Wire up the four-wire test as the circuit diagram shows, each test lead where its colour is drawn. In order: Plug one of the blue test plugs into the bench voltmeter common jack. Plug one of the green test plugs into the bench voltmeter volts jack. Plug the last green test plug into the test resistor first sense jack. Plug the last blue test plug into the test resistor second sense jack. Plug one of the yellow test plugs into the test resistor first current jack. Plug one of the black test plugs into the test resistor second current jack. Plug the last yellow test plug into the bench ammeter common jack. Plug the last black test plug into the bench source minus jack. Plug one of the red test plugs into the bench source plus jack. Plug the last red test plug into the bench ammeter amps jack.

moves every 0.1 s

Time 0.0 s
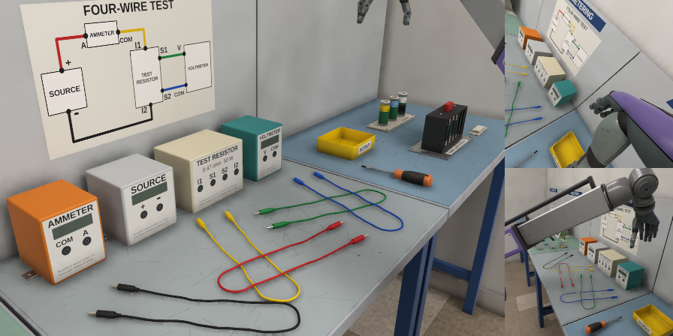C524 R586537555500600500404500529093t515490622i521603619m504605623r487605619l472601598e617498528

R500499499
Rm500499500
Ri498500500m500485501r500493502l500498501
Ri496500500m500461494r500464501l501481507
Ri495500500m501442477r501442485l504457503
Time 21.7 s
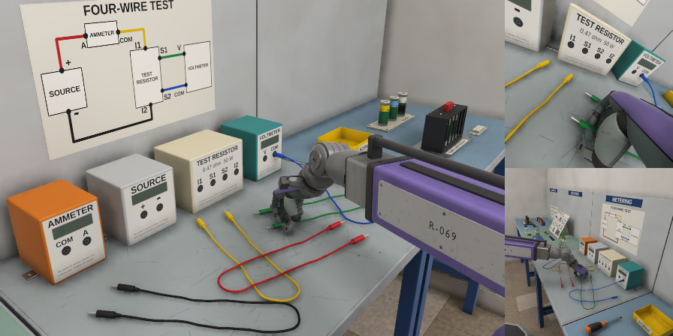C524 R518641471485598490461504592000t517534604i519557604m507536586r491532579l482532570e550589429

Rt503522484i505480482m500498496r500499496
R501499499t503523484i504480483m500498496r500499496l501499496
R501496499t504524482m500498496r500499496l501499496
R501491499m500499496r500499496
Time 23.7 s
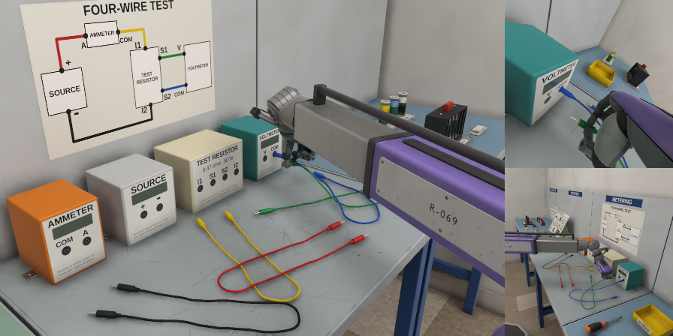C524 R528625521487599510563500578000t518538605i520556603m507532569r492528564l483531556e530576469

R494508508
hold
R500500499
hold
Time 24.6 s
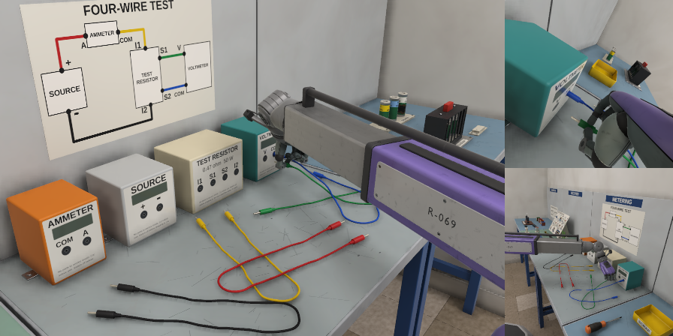C524 R524627526487598511566500575000t518538605i520556603m507532569r492528564l483531556e526578474

R488498509500504500500t503523479i505479483
R490499507
R493499505
R494499504
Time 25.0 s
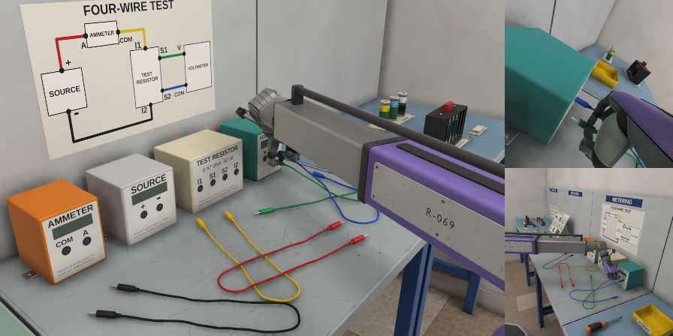C524 R520627529487598512568500573000t517538605i519556604m507532569r492528564l483531556e521578478

R495499504
R495499503
R496499503
R496498502
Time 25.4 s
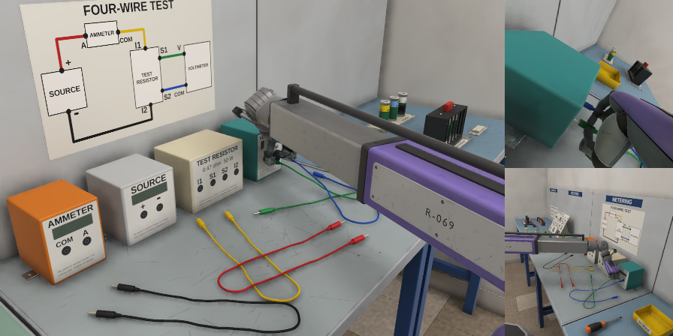C524 R518627531487598512568500573000t517538605i519556604m507532569r492528564l483531556e519578479

hold
R499499500
hold
hold
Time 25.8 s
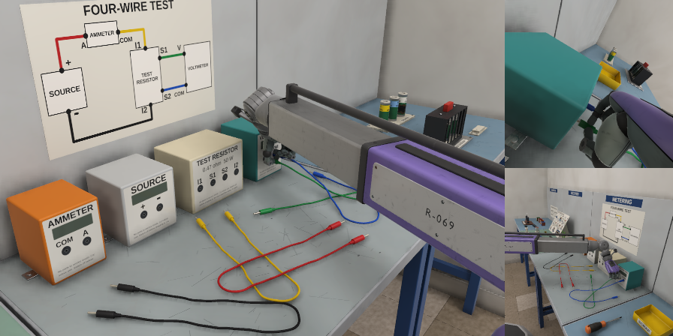C524 R517627531487598512568500573000t517538605i519556604m507532569r492528564l483531556e519578480

R497499502501501501500
R495499504
R493500505
R492500506501500501500
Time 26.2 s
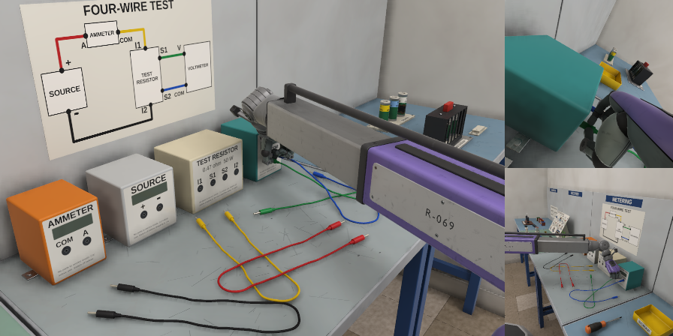C524 R516627532486598513569500572000t516538605i519556604m507532569r492528564l483531556e517578481

R492499506
R490500506
R489500507
R488500508t507522481i506478480
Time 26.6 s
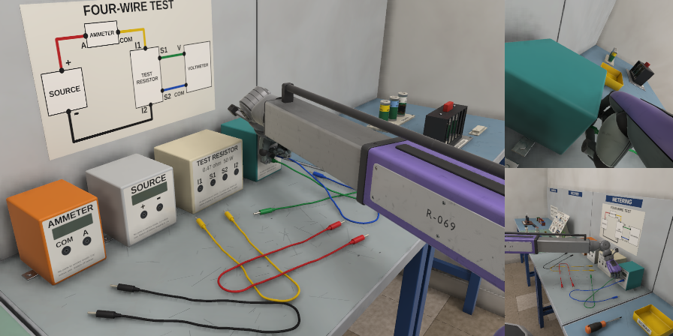C524 R514627534485598514569500572000t514538604i519556604m507532569r492528564l483531556e516578482

R491500506
hold
hold
R494501504t505512492i503487491r500500499
R496501502t501500500i500499500r500500501l501500500
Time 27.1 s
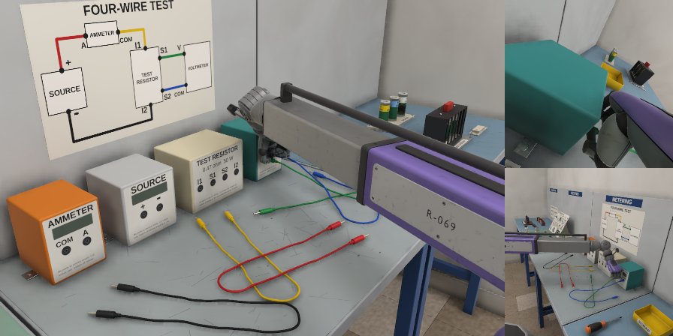C524 R514627534485598514570500572000t512538604i519556604m507532569r492528564l483531556e516579482

R498501501t500499500i500501500r499500500l500500499
R499501500r500500499l499500500
Rt500499500i500501500r500500499l500500501
Rt501498500m500500501r500500501
Rt501494501i499505501m500500502l501500502
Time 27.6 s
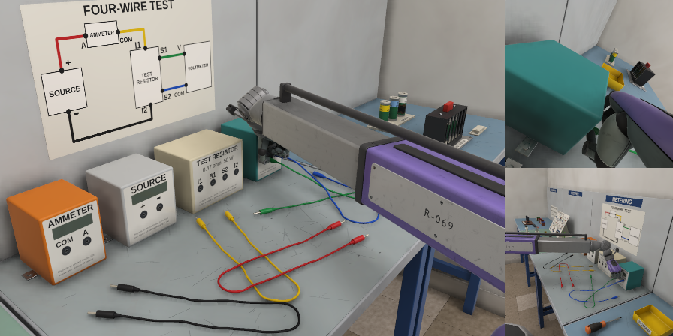C524 R513627534485598514569500572000t512537605i519559604m507532570r492528565l483531556e516578482

Rt503490500i499509501m500501508r500500505l500500506
Rt503489499i498513501m500501506r500502509l500500509
Rt503494499i499507500m500502510l499501510
Ri500502500m499503509r500502506l500501505
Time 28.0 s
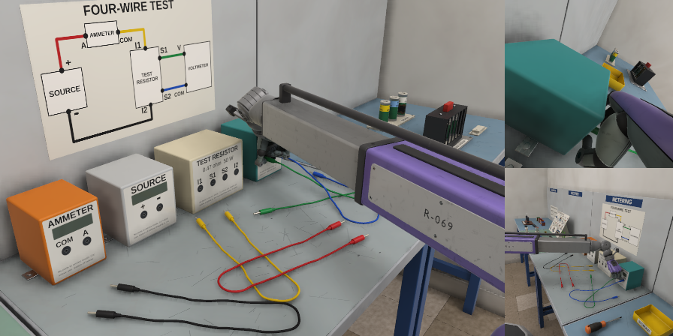C524 R513627534486598513569500572011t515526604i517570606m507533577r492530573l482531564e516578482

R502498498t502501500m499503508l499501504
Rm500501503r499501503
Ri500499500m500501503l500501504
hold
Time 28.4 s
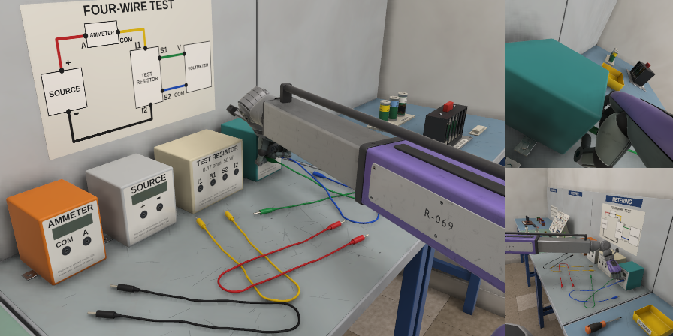C524 R514627534486598513569500572011t517526604i518569605m506536586r491531578l482532570e516578482

Rr500500501
hold
R502496498t499496500i499504500m500500501
R505489494t499495501i499505500
R508483487500495500500
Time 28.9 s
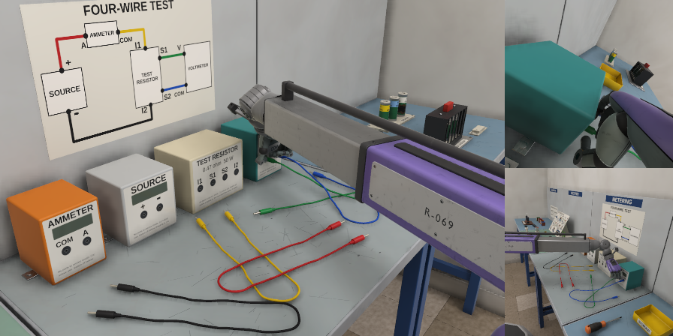C524 R515625533486598513569500573016t517523604i517573606m506536587r491531579l482533570e517577481

R510480479500487500500
R508481471499479500500
R504486466499473500500
R501492464499470500500
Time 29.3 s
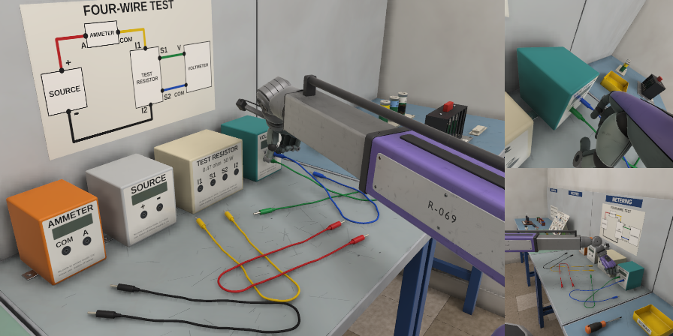C524 R517619523483598508549501587018t516522605i517574606m506536587r491531579l482533570e526571470

R500495464499469500500
R500497464499470500500
R499500464499470500500
R499503464499469500500
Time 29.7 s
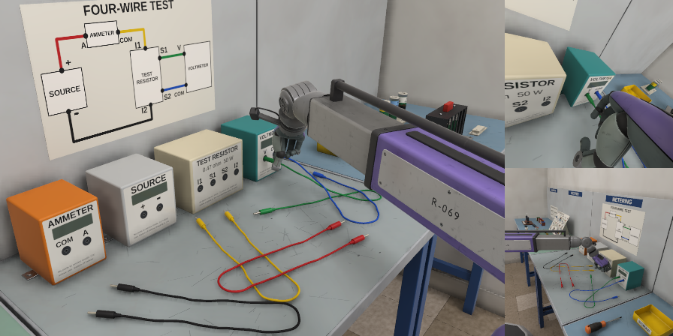C524 R516618507482598499504502600018t516522605i517574606m506536587r491531579l482533570e537570457

R499507465499469500500
R499512466499470500500
R499516468499473500500
R499518473499479500500
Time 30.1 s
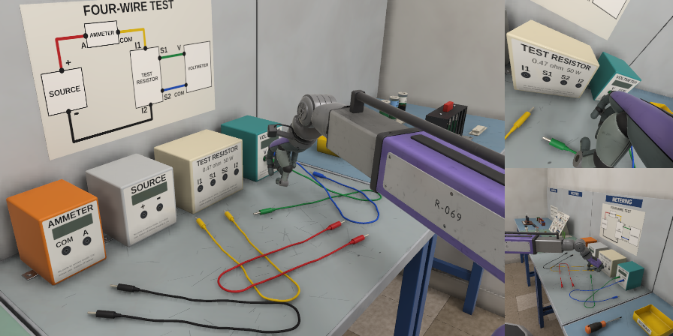C524 R516623493485598492466502594018t516522605i517574606m506536587r491531579l482533570e545574450

R499518480499487500500
R499514488
hold
hold
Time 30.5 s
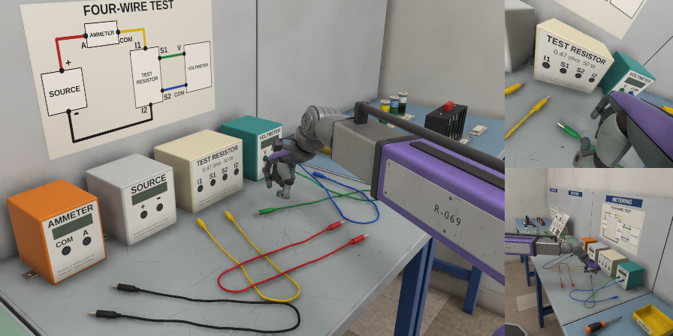C524 R515628489485598490459503591018t516522605i517574606m506536587r491531579l482533570e547578447

hold
hold
hold
R500500500
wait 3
R497505498t501503499i501496500
R494511496t501505499i501495500
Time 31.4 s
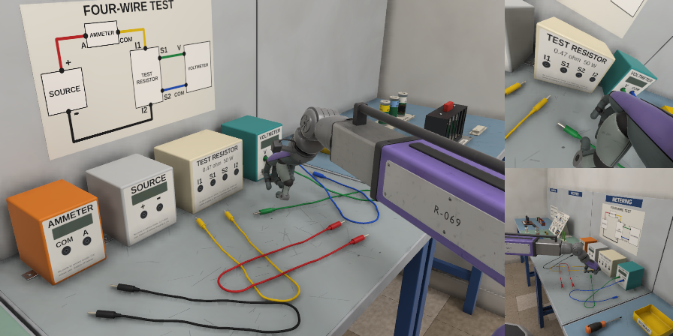C524 R514630489485598490459503591016t517523605i517572606m506536587r491531579l482533570e546579447

R492518495501500499500i501495500
R491522494i500495500
R493522495t500502500i500495499
R497517498t500502500i500495499
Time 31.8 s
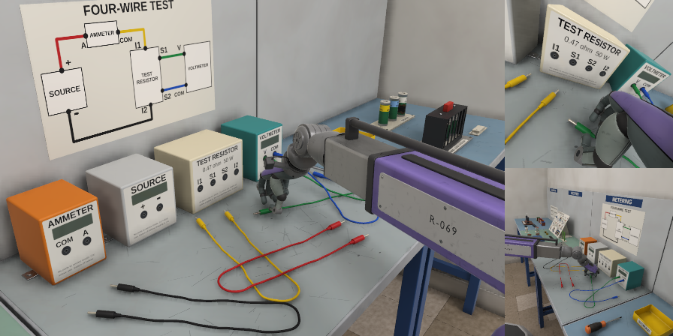C524 R511638488486599491459503591008t517527604i518566605m506536587r491531579l482533570e543586445

R500512499t500503500i501495499
R500508499t500503500i501495499
R500504499t500503500i501495499
Rt500503500i500495499
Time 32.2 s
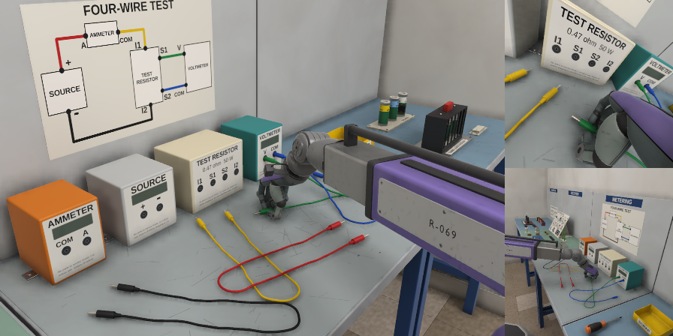C524 R511641487486599491459503591002t517531604i519560604m506536587r491531579l482533570e543589445

R501500500t500503500i500496499
Rt500504500i500496499
R500500500t500504500i501496499
Rt500501500i500499500
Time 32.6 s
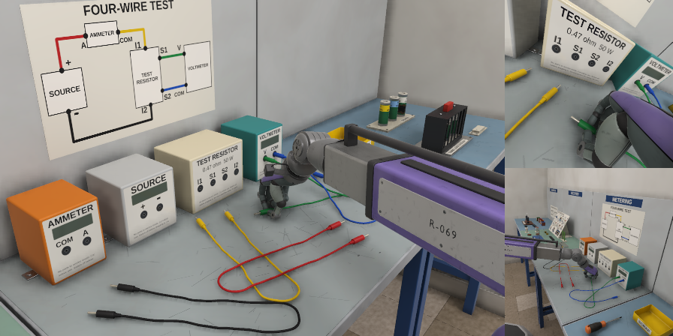C524 R511641487486599491459503591000t517533605i519557604m506536587r491531579l482533570e543589445

Rt501509495i502492495m500499498r500499497l501499499
Rt502518489i503484488m500498496r500499496l501499496
Rt503523484i505480482m500498496r500499496
Ri504481483m500498496r500499496l502499496
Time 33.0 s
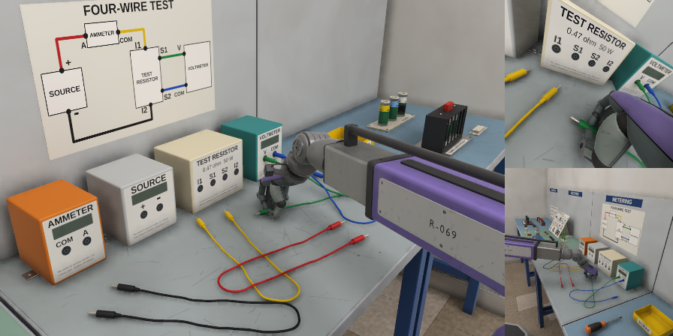C524 R511641487486599491459503591000t518536604i520555602m506534583r491530575l482532566e543589445

R500497499t503524483i504480484m500498496r500499496l502500496
R501493499m500498496r500499496
R502486499500503500500t504524482i505480483m500499496r500499496l501499496
R502481498500507500500m500499496r500499496l500499496
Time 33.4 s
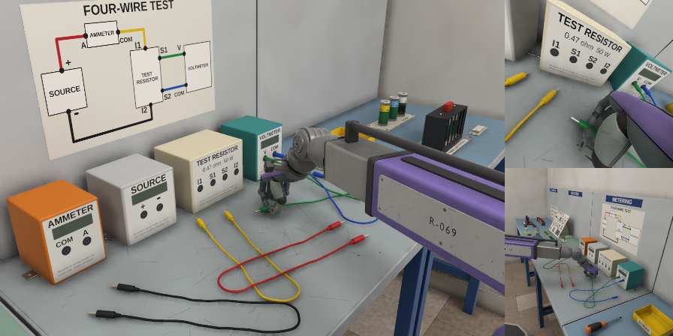C524 R512639487486599491460503592000t517537605i520555603m506532579r491529572l484531562e543587445

R501477497500515500500t504523481i505479481m500499496r500499496
R499477496501523501500m500499496r500499496l500500497
R496477496501528501500m500499496r500500496
R492479495501530500500r500500496l500501498
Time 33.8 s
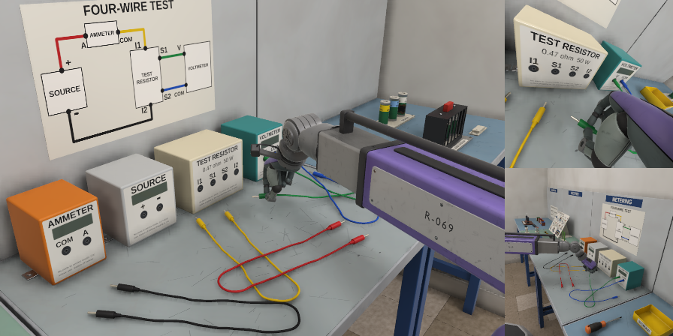C524 R511630486483598496487502599000t518537605i520555603m507531574r492528568l483530558e538580439

R486483494501531500500m500500497
R481487494501531500500r500500497
R478493494501531500500
R476497495501531500500m500501498r500501497
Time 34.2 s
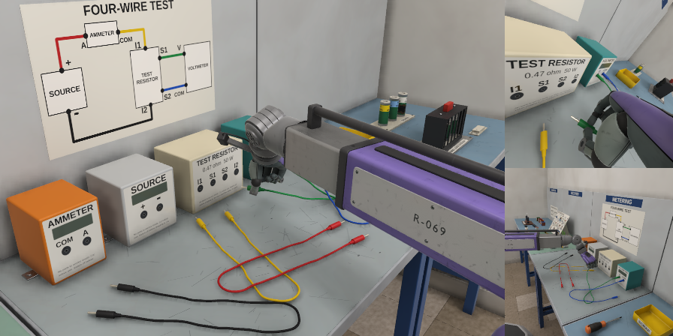C524 R504625484483598505534501594000t518537605i520555603m507531571r492528565l483531556e523576434

R476500496501530499500
R477502499500527499500
R480505502500520500500
R484507505500511500500
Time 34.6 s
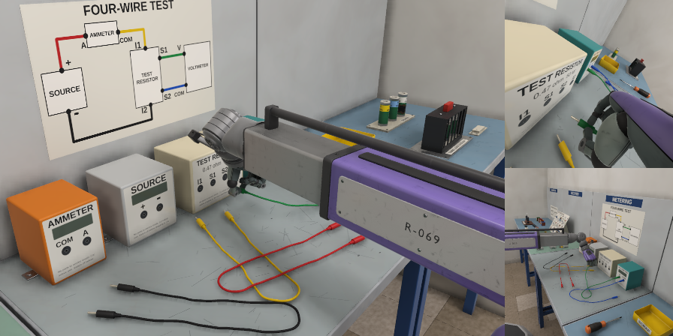C524 R495626485486598511562500578000t518537605i520555603m507532570r492529564l483531556e505577436

R491506504
R496502501500501500500
R500500500
hold
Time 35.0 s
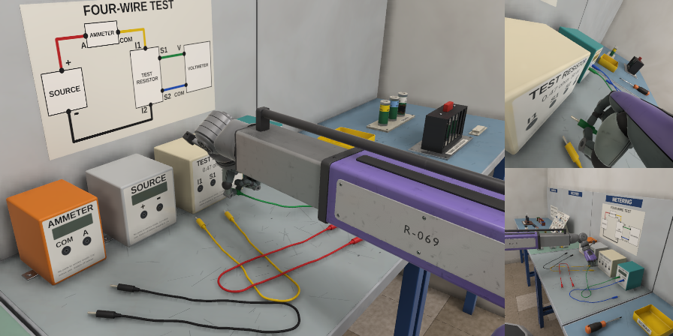C524 R493627486487598511564500577000t518537605i520555603m507532570r492529564l483531556e502578437

hold
R498499502
R494499504500501500500
R491499508500502500500
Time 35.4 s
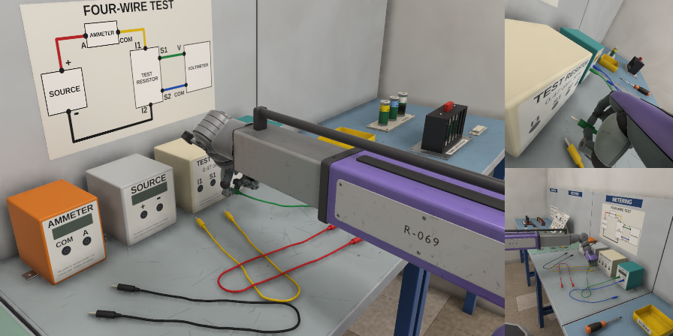C524 R492627487487598511564500577000t518537605i520555603m507532570r492529564l483531556e501578438

R489499509500503500500
R490498509
R491498507
R494499506
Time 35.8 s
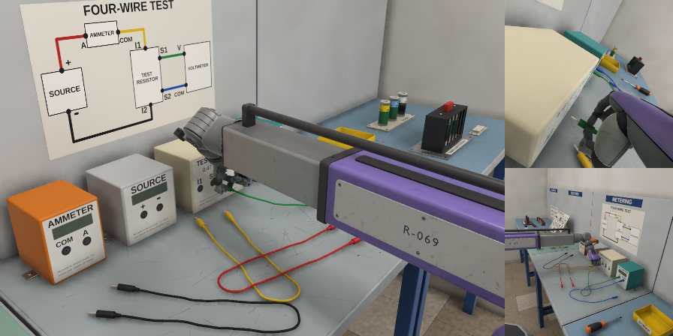C524 R488627490487598511566500575000t518537605i520555603m507532570r492529564l483531556e496578442

R495499505
R496499504
R496499503
R496499503
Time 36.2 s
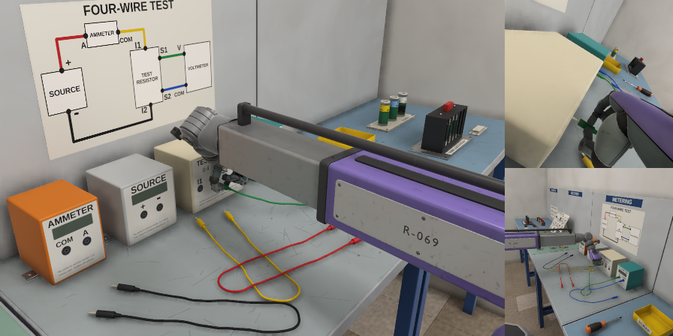C524 R486627492487598511566500575000t518537605i520555603m507532570r492529564l483531556e494578444

R496499503
Rt503523480i505479482
hold
hold
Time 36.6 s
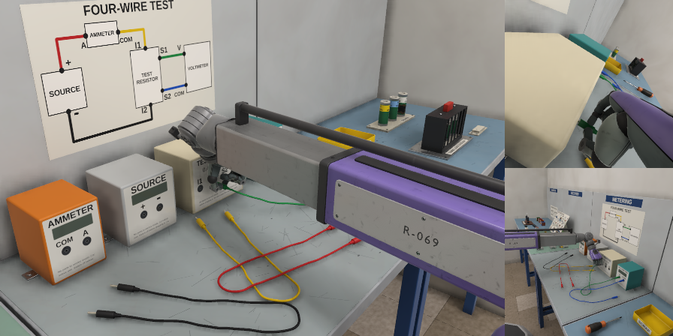C524 R485627493487598512566500575000t518537605i519555603m507532570r492529564l483531556e493578445

R498500502500501501500
R495500504
R493500505501502501500
R492500506
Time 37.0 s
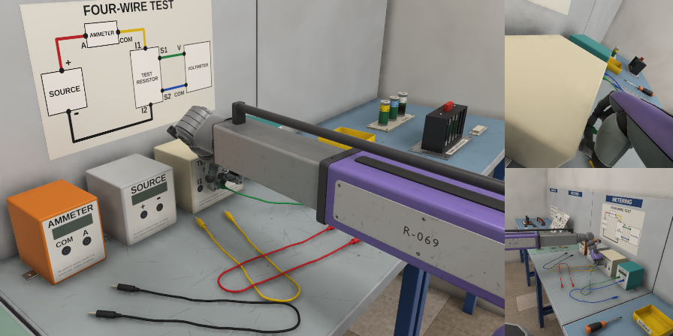C524 R483627494486598513567500574000t517538605i519556604m507532570r492529564l483531556e491578446

R492499506501501501500
R491500507
R491500507
R490500508500500500500t505522481i505478480
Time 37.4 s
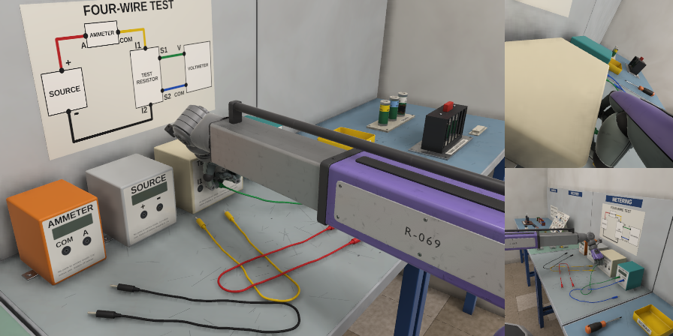C524 R482627496485598513568500573000t514538605i519556604m507532570r492529564l483531556e489578448

hold
hold
hold
R495501504t504512492i502487491r500500499
R497501502t501500500i499500500r500500501l501500500
